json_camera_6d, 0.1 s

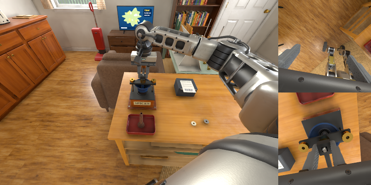R 21 -89 557, 0 70 72, -100 -6 6, 27. L -426 -6 176, 0 70 72, 89 -32 31, 110. Base. Head -27 46. Camera 548, 0 -70 -72
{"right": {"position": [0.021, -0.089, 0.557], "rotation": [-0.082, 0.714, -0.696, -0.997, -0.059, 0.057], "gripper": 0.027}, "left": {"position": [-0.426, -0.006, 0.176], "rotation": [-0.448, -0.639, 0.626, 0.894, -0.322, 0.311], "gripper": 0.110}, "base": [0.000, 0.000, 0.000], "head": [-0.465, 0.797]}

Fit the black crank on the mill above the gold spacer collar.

{"right": {"position": [0.021, -0.085, 0.561], "rotation": [-0.082, 0.715, -0.694, -0.997, -0.059, 0.057], "gripper": 0.017}, "left": {"position": [-0.426, -0.006, 0.176], "rotation": [-0.448, -0.639, 0.626, 0.894, -0.322, 0.311], "gripper": 0.110}, "base": [0.000, 0.000, 0.000], "head": [-0.464, 0.797]}
